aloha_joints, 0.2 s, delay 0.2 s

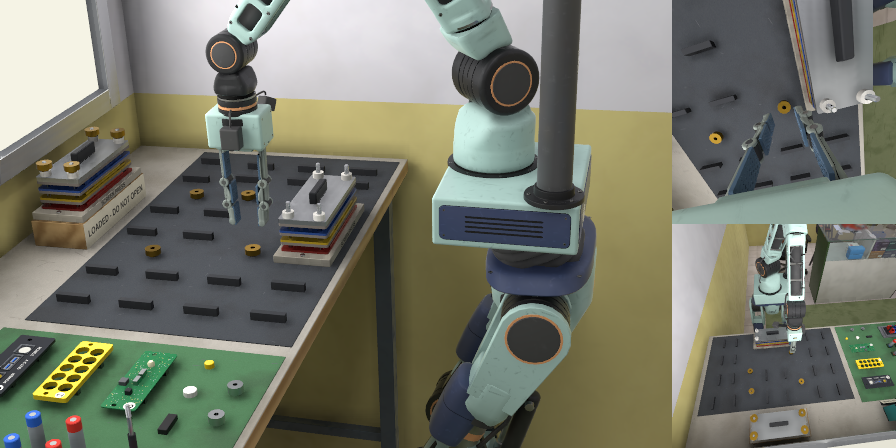R joints -37 26 -27 119 18 39 -93, 429 97 83, -1 -1 -100, -100 -2 1, 38. Torso joints 393. Base. Camera -194 1584 776, 27 -87 -41, -96 -28 -5
[-0.646, 0.453, -0.473, 2.084, 0.310, 0.682, -1.619, 0.28, 0.393, 0.000, 0.000, 0.000]

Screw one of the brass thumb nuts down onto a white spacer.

[-0.603, 0.509, -0.426, 2.102, 0.357, 0.602, -1.661, 0.28, 0.393, 0.000, 0.000, 0.000]
